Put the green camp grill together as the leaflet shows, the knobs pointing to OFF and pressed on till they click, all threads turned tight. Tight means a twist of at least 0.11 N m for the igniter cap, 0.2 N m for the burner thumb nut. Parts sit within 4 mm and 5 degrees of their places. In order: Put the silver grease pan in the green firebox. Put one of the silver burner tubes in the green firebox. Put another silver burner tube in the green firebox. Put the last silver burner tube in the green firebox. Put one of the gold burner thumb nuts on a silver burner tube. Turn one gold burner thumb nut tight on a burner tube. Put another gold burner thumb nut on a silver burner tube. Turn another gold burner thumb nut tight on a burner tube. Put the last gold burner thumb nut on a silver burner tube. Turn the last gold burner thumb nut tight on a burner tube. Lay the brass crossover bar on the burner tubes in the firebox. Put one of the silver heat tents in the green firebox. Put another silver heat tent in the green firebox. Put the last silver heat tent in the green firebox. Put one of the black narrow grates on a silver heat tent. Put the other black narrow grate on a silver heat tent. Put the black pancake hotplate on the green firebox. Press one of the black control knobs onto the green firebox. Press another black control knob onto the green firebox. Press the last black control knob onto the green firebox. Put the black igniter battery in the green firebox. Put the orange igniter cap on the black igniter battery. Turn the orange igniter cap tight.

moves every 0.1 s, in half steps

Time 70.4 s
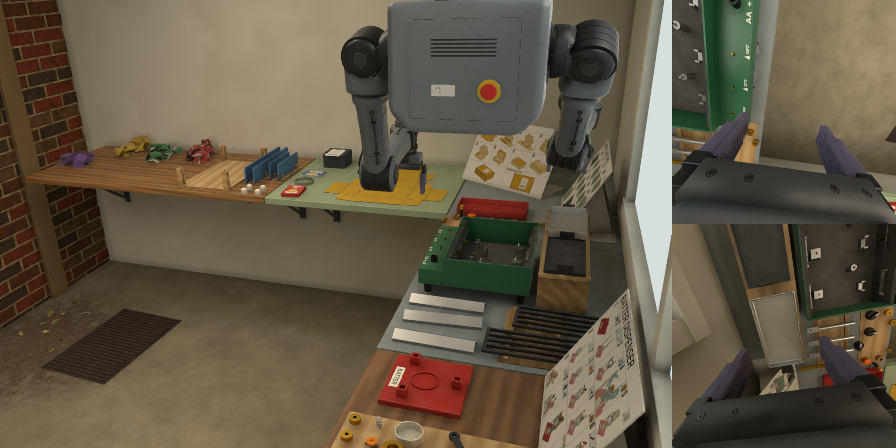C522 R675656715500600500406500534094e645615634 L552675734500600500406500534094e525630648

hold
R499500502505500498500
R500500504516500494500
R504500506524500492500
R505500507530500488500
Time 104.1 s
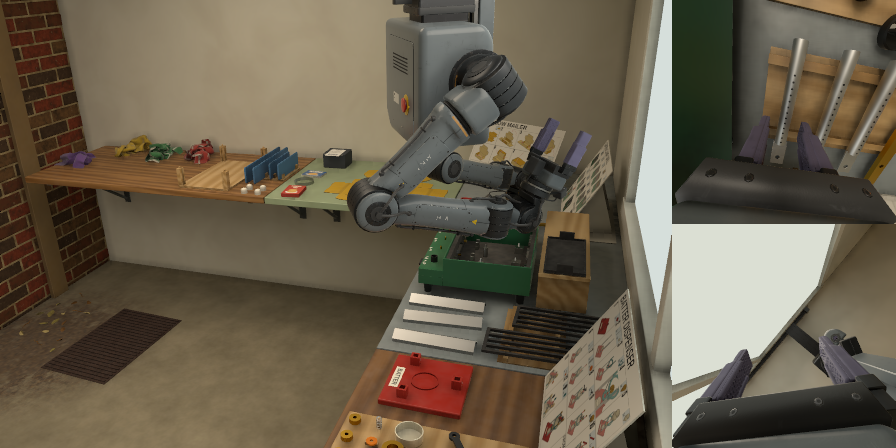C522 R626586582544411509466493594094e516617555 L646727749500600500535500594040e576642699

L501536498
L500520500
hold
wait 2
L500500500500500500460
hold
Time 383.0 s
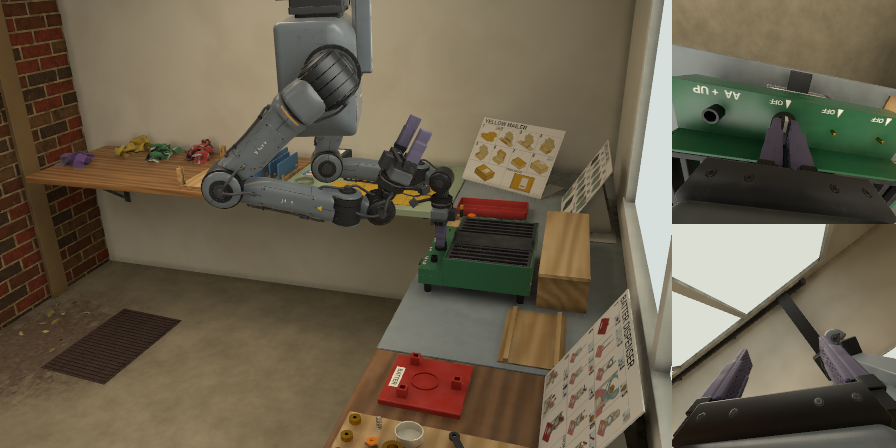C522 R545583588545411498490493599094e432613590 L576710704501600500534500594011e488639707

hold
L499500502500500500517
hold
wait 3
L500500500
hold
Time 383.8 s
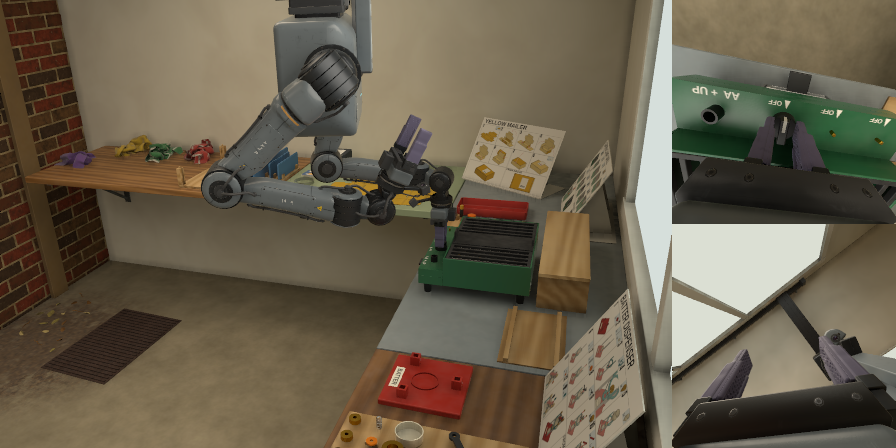C522 R545583588545411498490493599094e432613590 L576710704501600500534500594028e488639707

hold
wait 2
L500476500
L502450505499500502503
L512446530
L527456560
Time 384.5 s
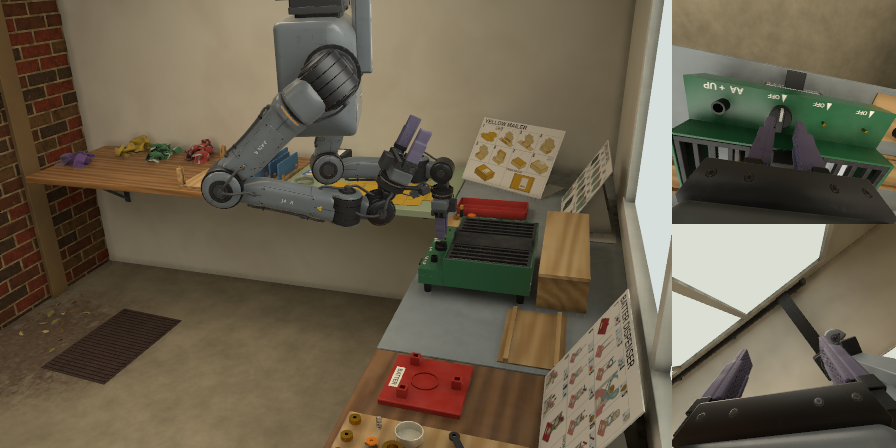C522 R545583588545411498490493599094e432613590 L577702707500600500534500594030e489639701

L538476583
L542494592
L543502594
L543502594
L543502594
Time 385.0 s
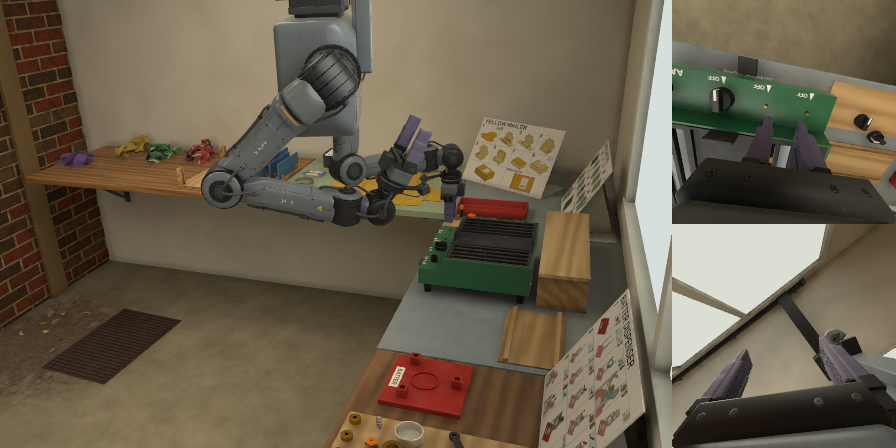C522 R545583588545411498490493599094e432613590 L587699729500600499534501594031e506641701

L543502594
L543500594
L542500596
L542502596
L542506593
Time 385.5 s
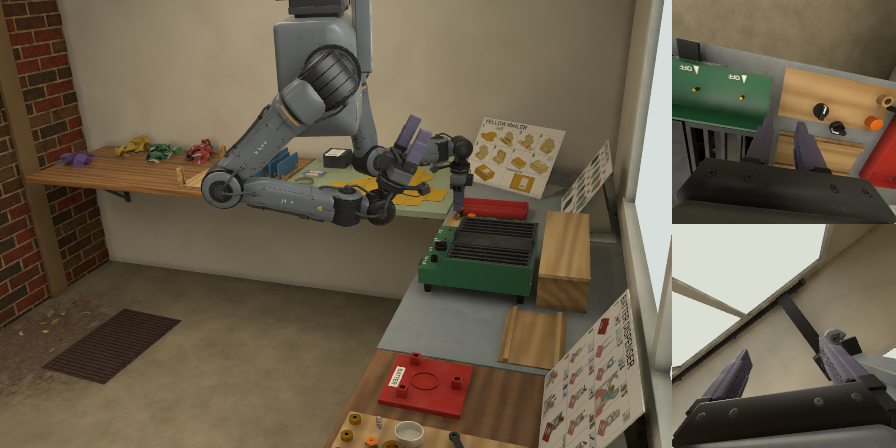C522 R545583588545411498490493599094e432613590 L601700758500600499534501594031e524639715

L541520589
L537538580
L527562555
L514580531
L504574511
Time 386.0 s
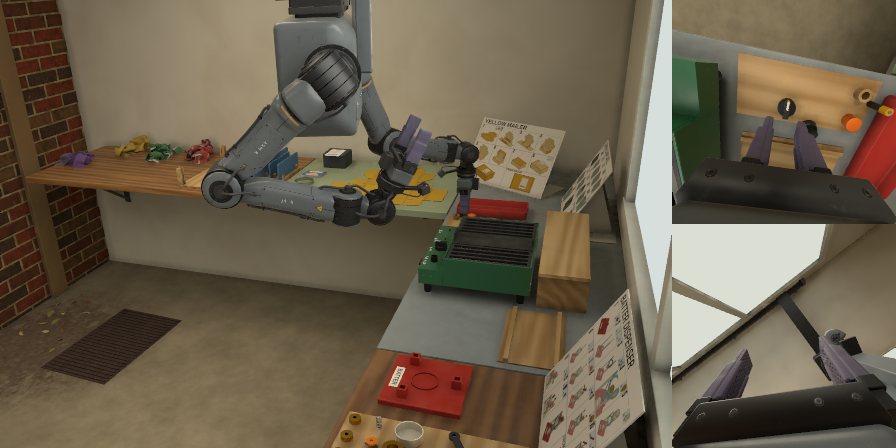C522 R545583588545411498490493599094e432613590 L609713777499600499534501594031e537630733

L499554502
L499532497
L498514499
L500504500
hold
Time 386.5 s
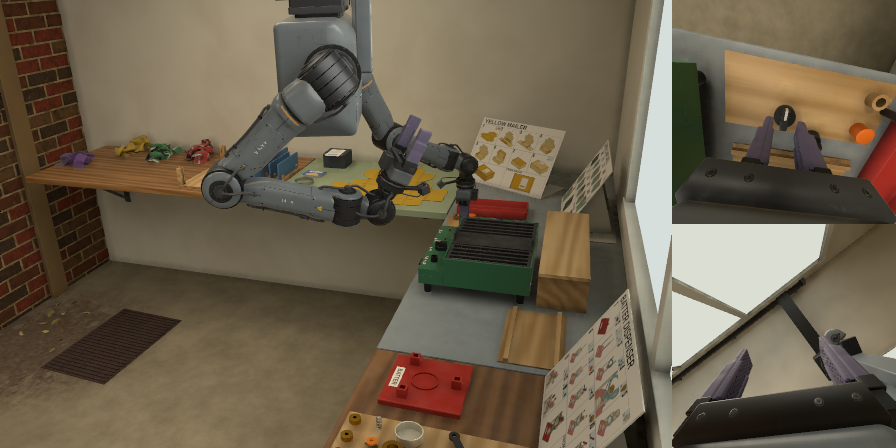C522 R545583588545411498490493599094e432613590 L609721777500600500534500594031e539628736

hold
hold
hold
L503518499
L503536499
L502540501
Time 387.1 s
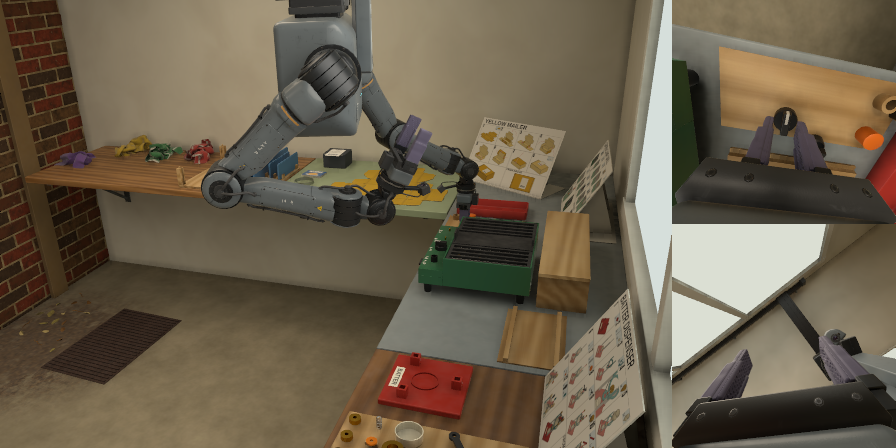C522 R545583588545411498490493599094e432613590 L609726777500600500534500594031e542626737

L502536501
L502520501
L502506501
hold
hold
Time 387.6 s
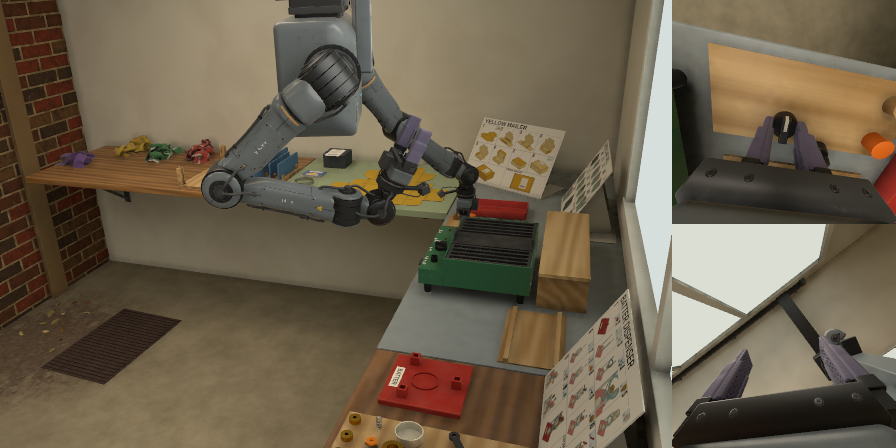C522 R545583588545411498490493599094e432613590 L610730777500600500534500594031e548622739

L500500500500500500469
hold
hold
hold
hold
hold
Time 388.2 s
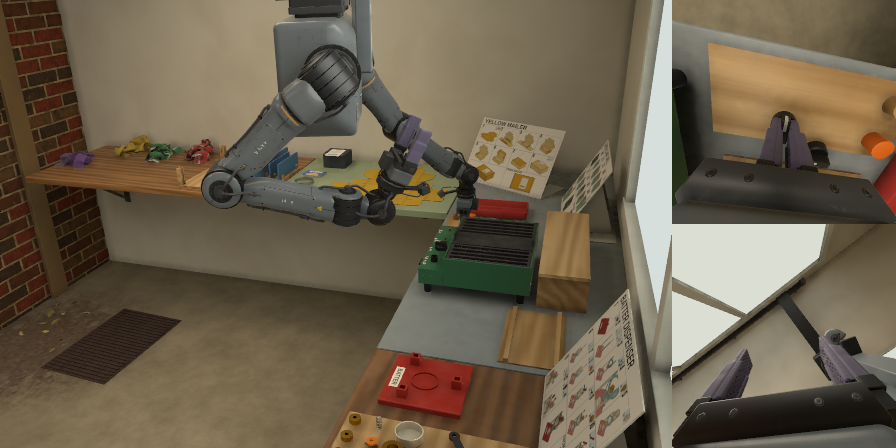C522 R545583588545411498490493599094e432613590 L610730777500600500534500594011e548622739

hold
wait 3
L501478498
L501452498
L498432499
L499414497
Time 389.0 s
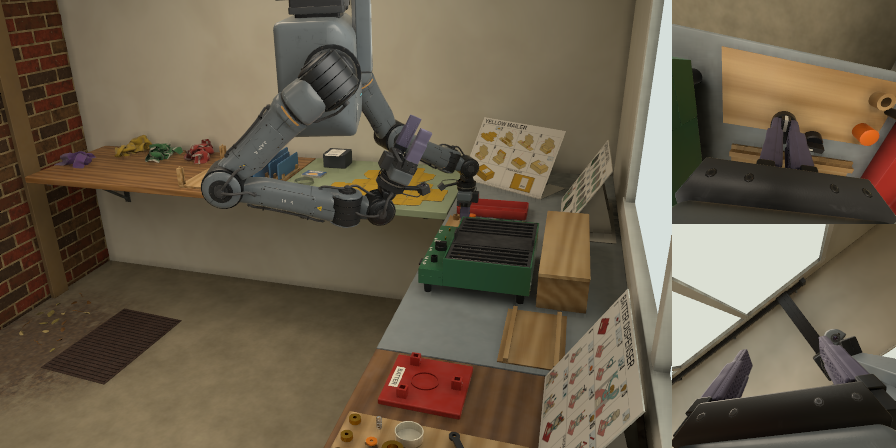C522 R545583588545411498490493599094e432613590 L610721777500600500534500594011e540627736

L496406494
L491408482
L480422459
L469442436
L459468420
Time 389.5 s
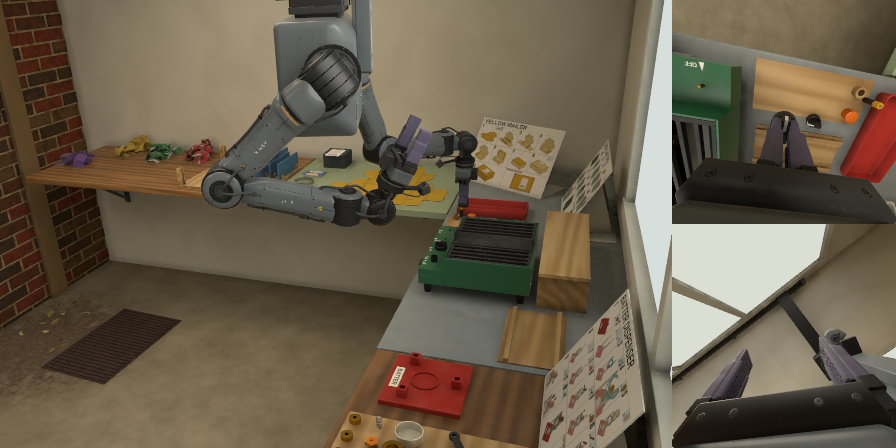C522 R545583588545411498490493599094e432613590 L606698768500600500534500594011e530636723

L458484413
L457492410
L457494410
L457496410
L459496411
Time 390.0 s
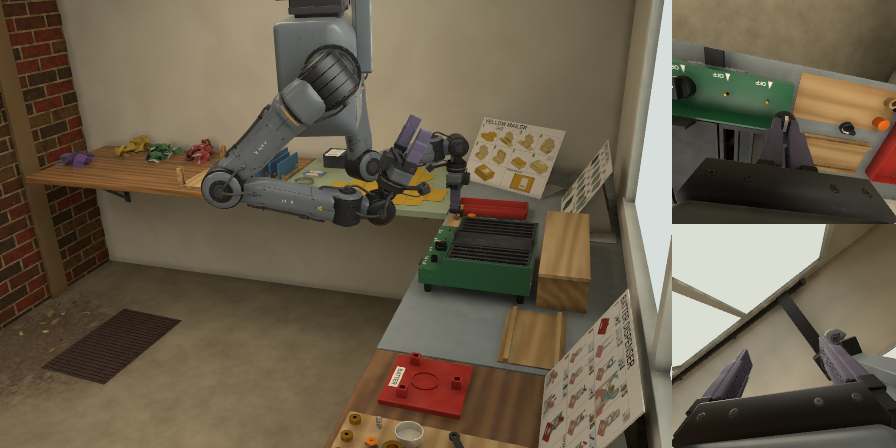C522 R545583588545411498490493599094e432613590 L593695744500600500534500594011e515641704

L458494413500502500500
L457500415
L464524427
L473546445
L485548471
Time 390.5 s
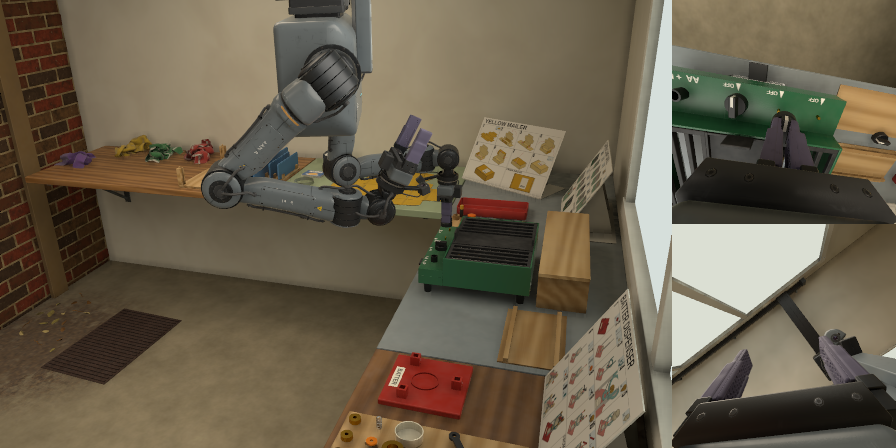C522 R545583588545411498490493599094e432613590 L583699723500600501535499594011e498641699

L495540491
L502524501
L502512501
hold
hold
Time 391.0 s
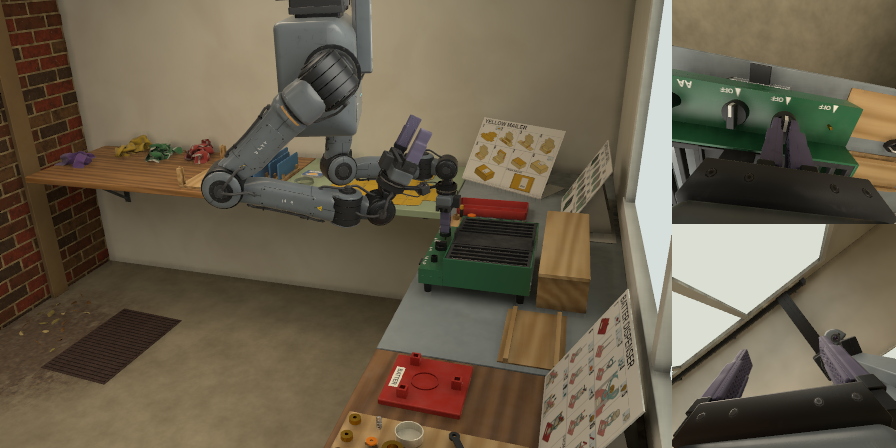C522 R545583588545411498490493599094e432613590 L583706722500600500535500594011e497641702

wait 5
L500502500
L500506500
L502510501
L502510501
L501510498
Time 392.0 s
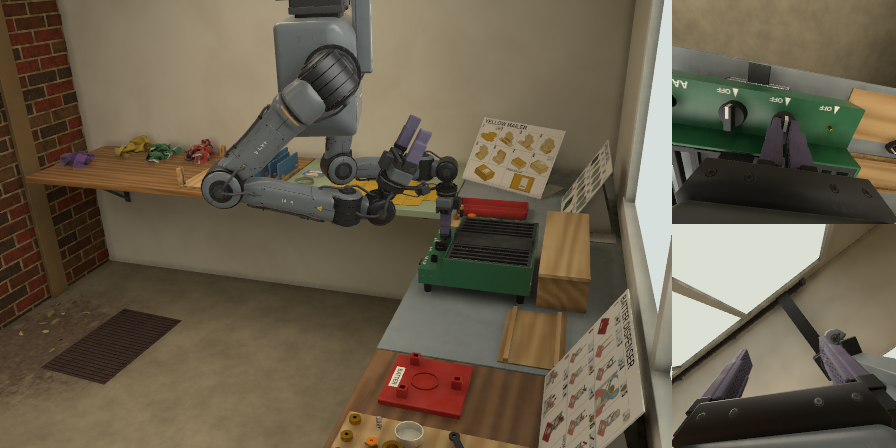C522 R545583588545411498490493599094e432613590 L583707722500600500535500594011e497641704

L498510499
L500498500
hold
hold
hold
hold
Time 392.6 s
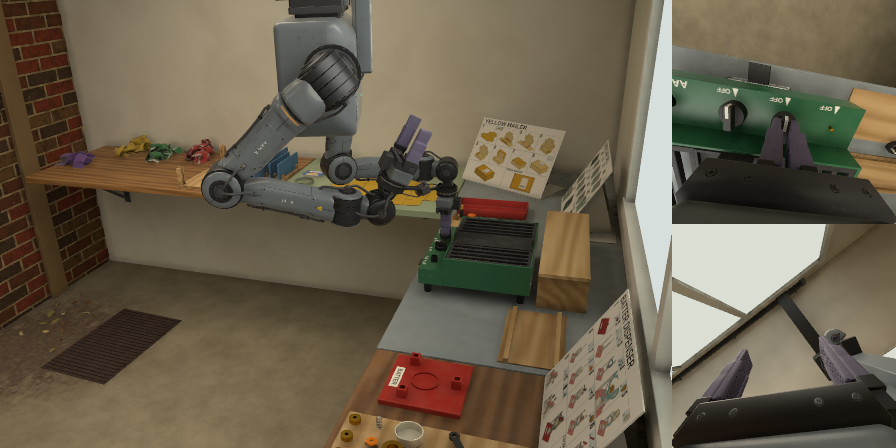C522 R545583588545411498490493599094e432613590 L583707722500600500535500594011e497641704

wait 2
L498500499500498500500
hold
L498502499
L500506500
L500510500
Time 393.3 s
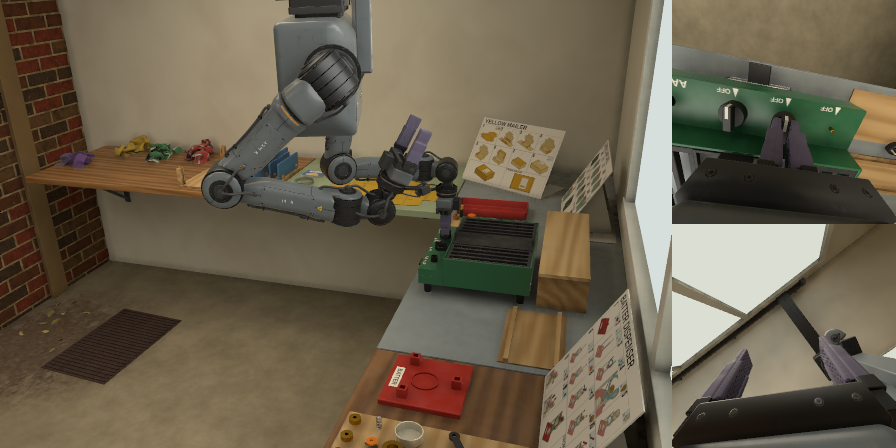C522 R545583588545411498490493599094e432613590 L583708722500600500534500594011e497641704

L500512500
L500510500
L500506500
hold
L500500500
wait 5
L498502499
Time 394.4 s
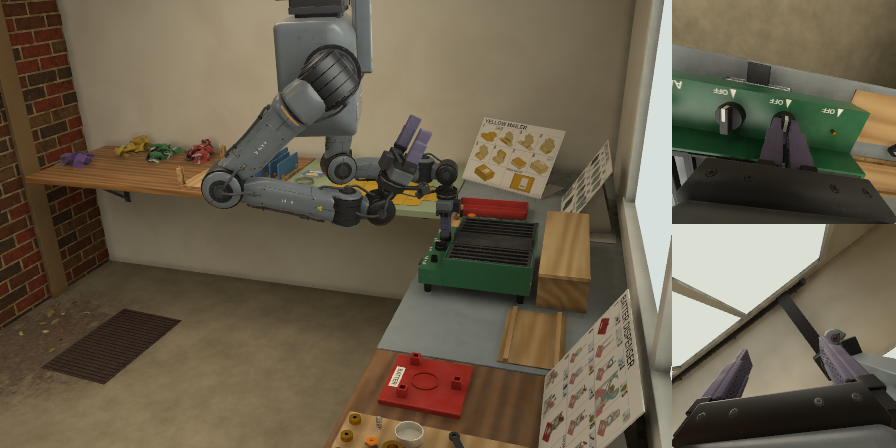C522 R545583588545411498490493599094e432613590 L583710722500600500534500594011e497641705

L496506498
L494510499
L492514498
L490518497
L488524497
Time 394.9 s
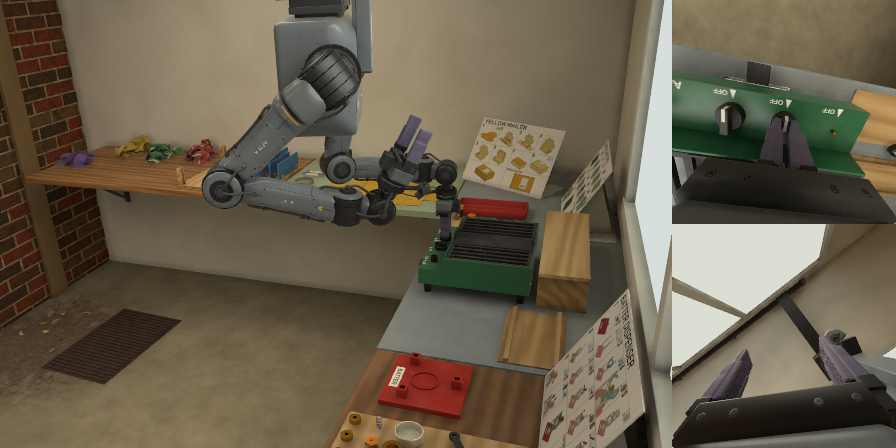C522 R545583589545411498490493599094e432613590 L583710722501600500534499594011e496641705

L487528496
L482530496
L480534495
L478538494
R496500498 L495502497
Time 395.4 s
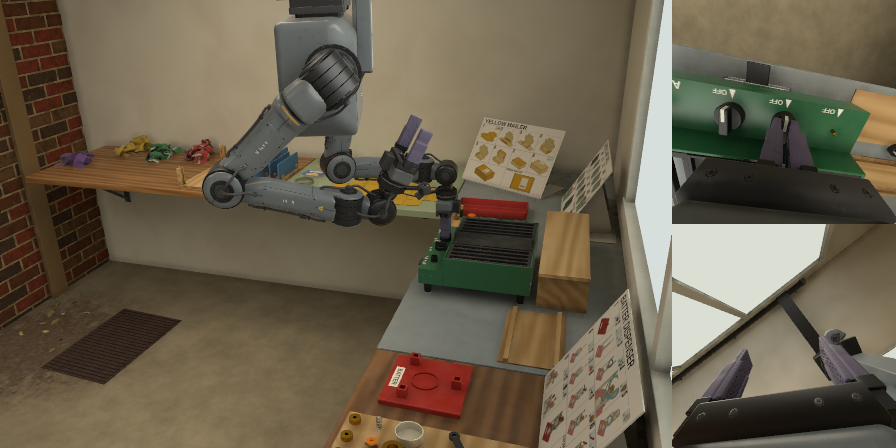C522 R546583589544410498490492599094e432613590 L583710722501600501534499594011e496640706

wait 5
L496500498
L496498498
hold
hold
hold
L498500499500500500500
hold
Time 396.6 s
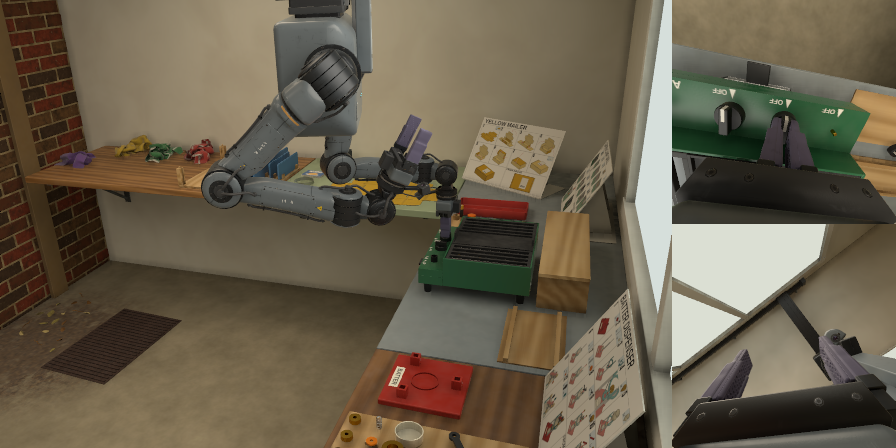C522 R545583588545411498490493599094e432613590 L583710722501600500534499594011e496641705

hold
hold
L500500500
hold
hold
hold
L500500500500500500517
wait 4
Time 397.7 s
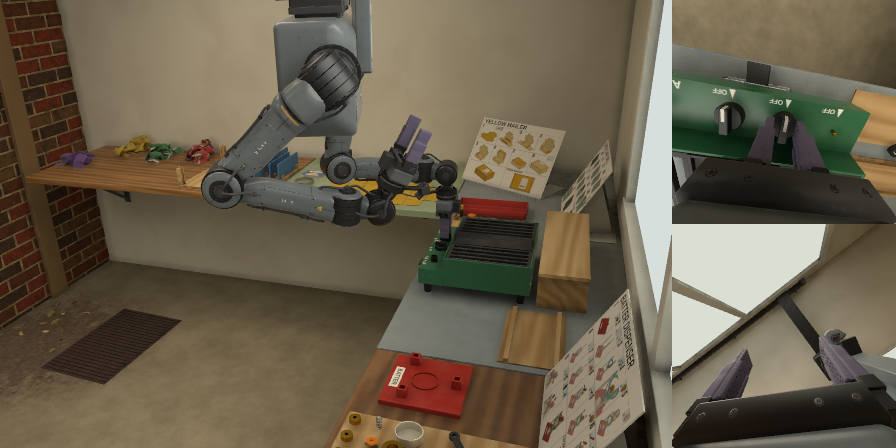C522 R545583588545411498490493599094e432613590 L583710722501600500534499594028e497641705

hold
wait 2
L498478499499500502500
L500454504499498502503
L516446526502486501500
L532450549504470502500
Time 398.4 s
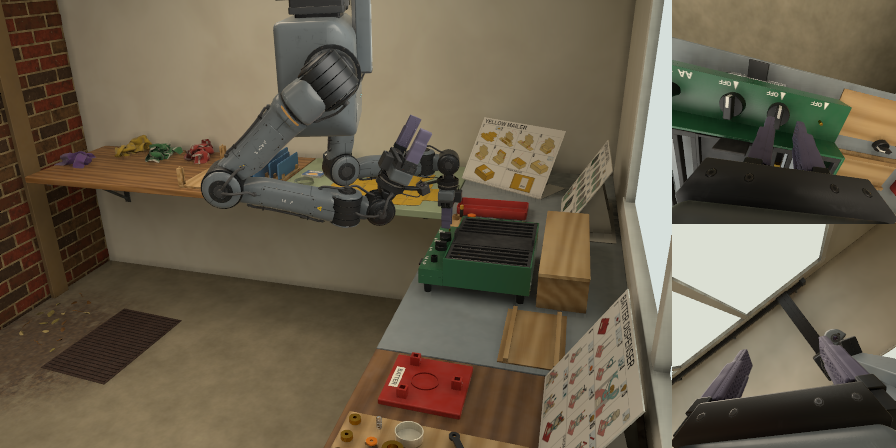C522 R545583588545411498490493599094e432613590 L585701726500600501527499596028e499641701

L545468568505458504500
L552488576506452505500
L556496582509450504500
L556498582507450503500
L554498582507450503500
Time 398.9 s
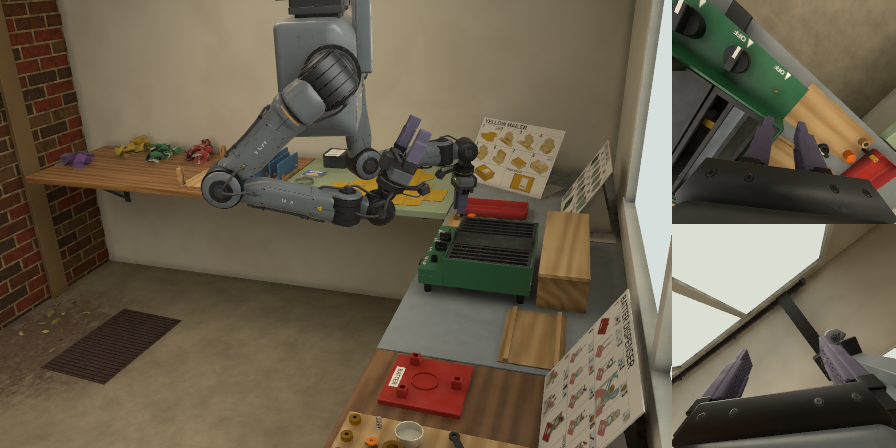C522 R545583588545411498490493599094e432613590 L600698747494600505480494598031e517640712

L556496582507448503500
L556496582507450503500
L554496582507450503500
L553496579508450502500
L556496578508450502500
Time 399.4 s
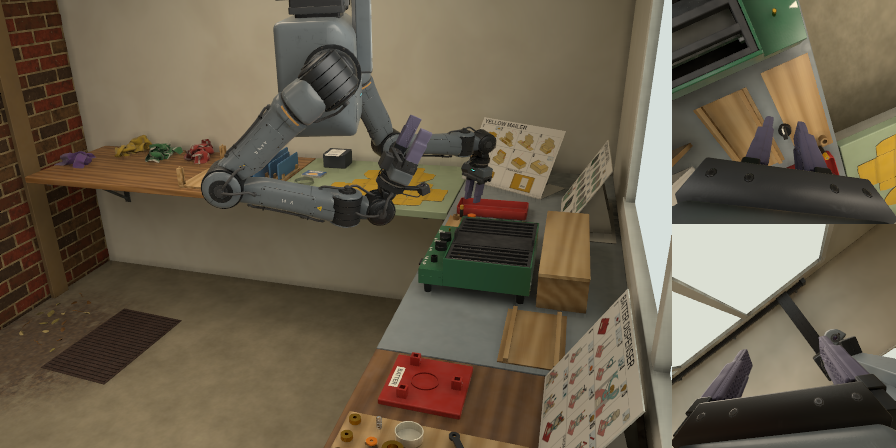C522 R545583588545411498490493599094e432613590 L615697770487599507437486576031e538631728

L554498577507452503500
L549496573505456503500
L537498556504464502500
L526500539504476502500
L511502519504488502500
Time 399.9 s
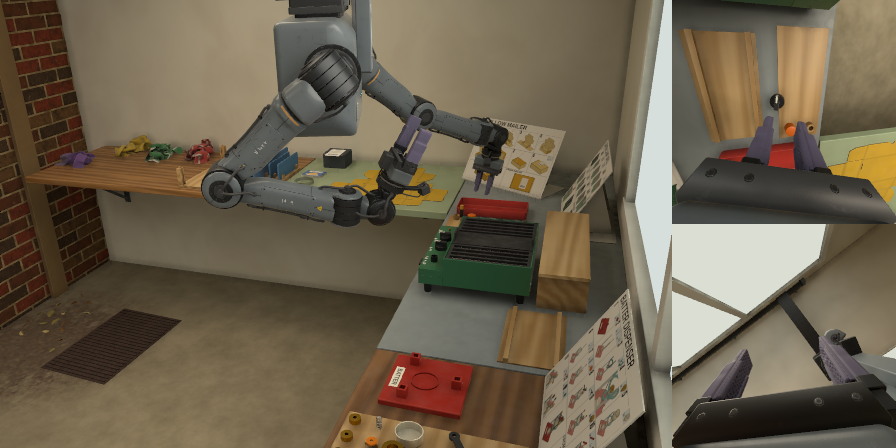C522 R545583588545411498490493599094e432613590 L626696786482598506415482550031e562610739

hold
hold
hold
hold
R500508500e500508500 L500508500e497510501
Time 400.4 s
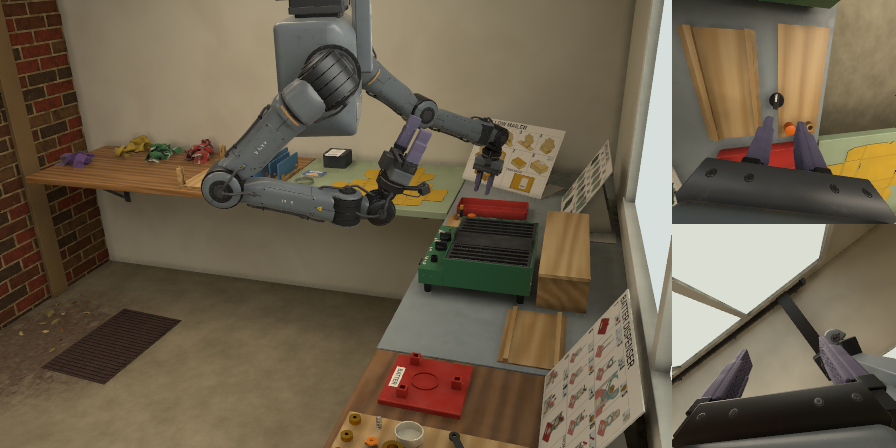C522 R545583588545411498490493599094e432613590 L626696786482598507415481550031e563609740

R500524500e500522500 L500522500e497524501
R500538500e500536500 L500538500e500534500
R500546500e501542498 L500548500e506534501
R500552500e503544499 L500552500e510528503
R500546500e500542500 L502546501e505534503
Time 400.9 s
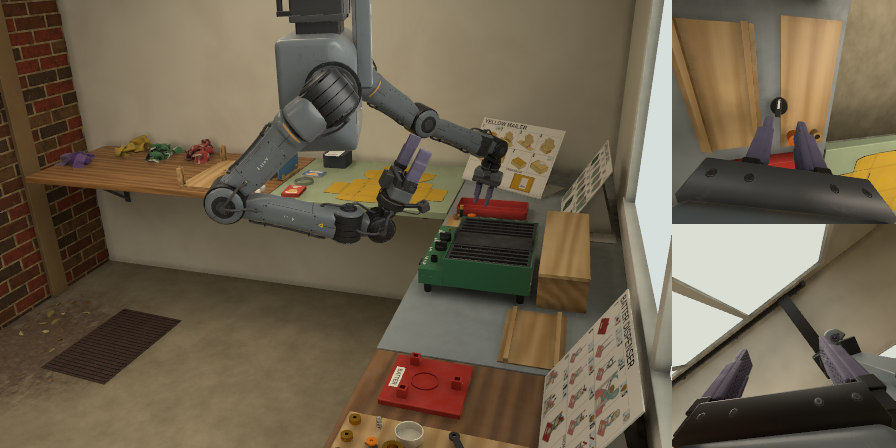C522 R545595588545411498490493599094e433623589 L625709786482598506415481550031e564616740

R500540500e500542500 L502540501e500542500
R500540500e500542500 L500540500e498546499
R500540500e500542500 L500540500e498544499
R500542500e500542500 L500542500e500542500
R500538500e500540500 L500536500e495548497
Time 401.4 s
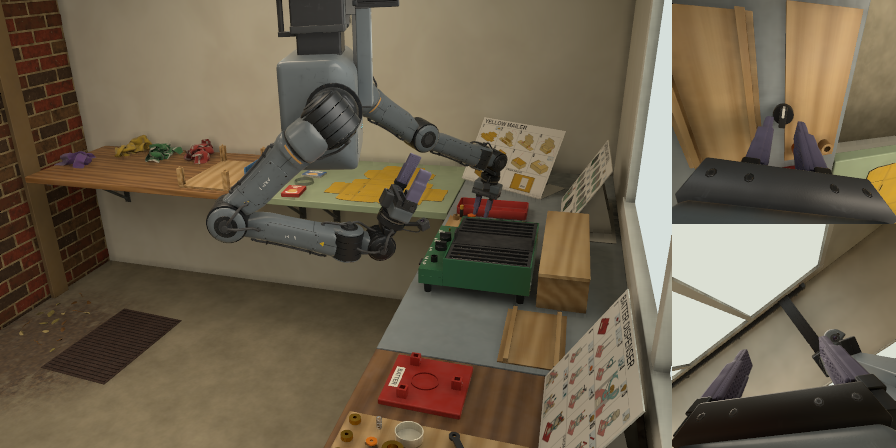C522 R545607588545411498490493599094e433635589 L626720786482598506415481550031e564628740

R500524500e499534502 L500524500e488552497
R500508500 Le492530498
L500502500
hold
hold
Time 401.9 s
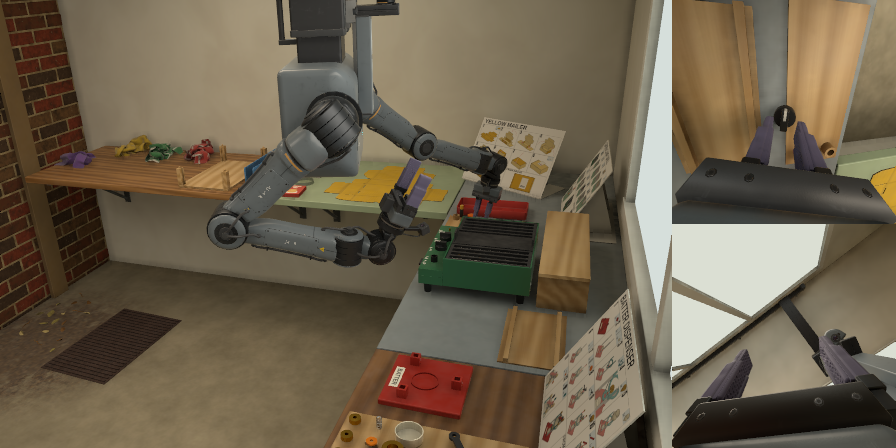C522 R545609588545411498490493599094e432639590 L626722786482598506415481550031e562635740

hold
L500500500501500498500
L501500503499498497500
hold
hold
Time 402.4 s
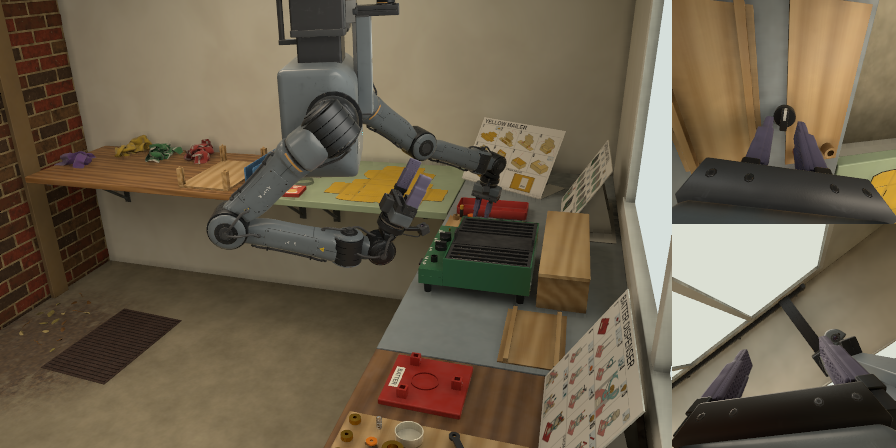C522 R545609588545411498490493599094e432639590 L626722786483598506415482549031e562635740

hold
hold
hold
R500502500 L500498500
R500506500 Le493514497
R500514500e500514500 Le488528497
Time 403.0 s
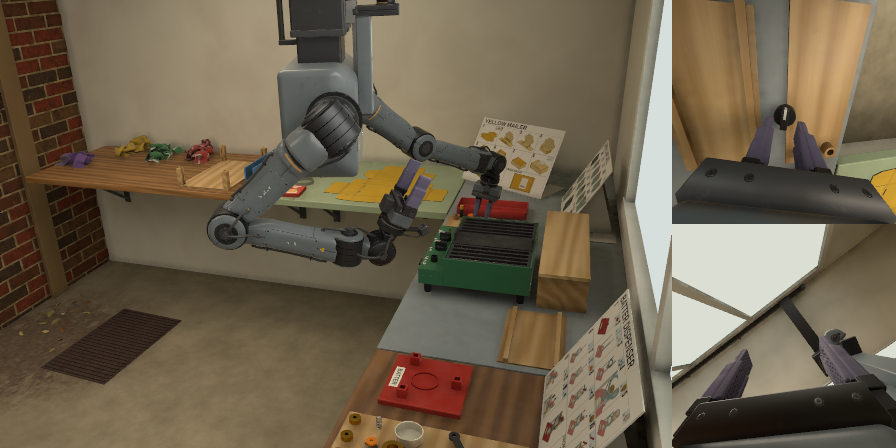C522 R545609588545411498490493599094e432640590 L626722786483598506415483549031e561636740

R500522500e500522500 Le486538498
R500528500e500528500 Le484544497
R500532500e500534500 Le486550498
R500534500e500534500 Le487548498
R500532500e500532500 Le490540497
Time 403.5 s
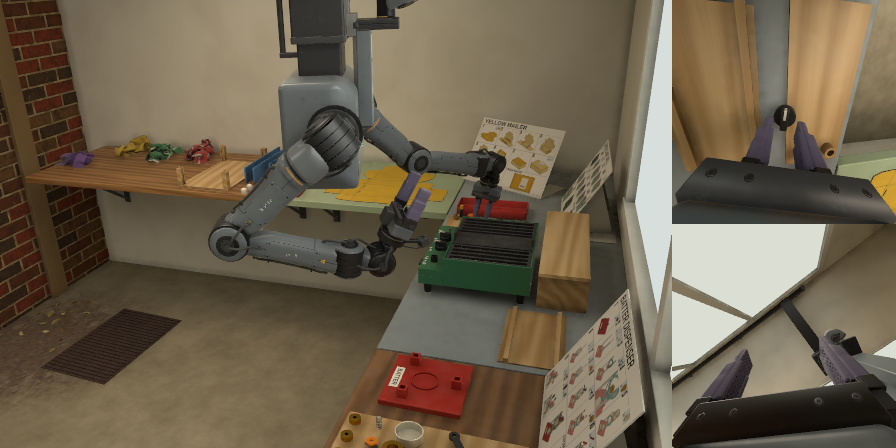C522 R545617588545411498490493599094e432648590 L626722786483598506415483549031e558649739

R500526500e500526500 L500500500e494532499
R500518500e500518500 L501502498e496522500
R500510500 Le498512499
hold
hold
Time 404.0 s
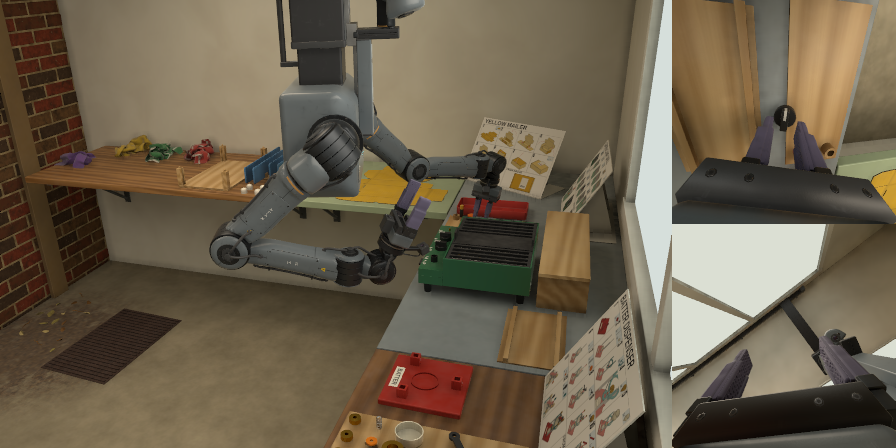C522 R545622588545411498490493599094e432652590 L626722786483598506415482549031e557654739

L500502500502500501500
L499508502504496502500
L496514503505492504500
L496520505505494504500
L496524505503496504500
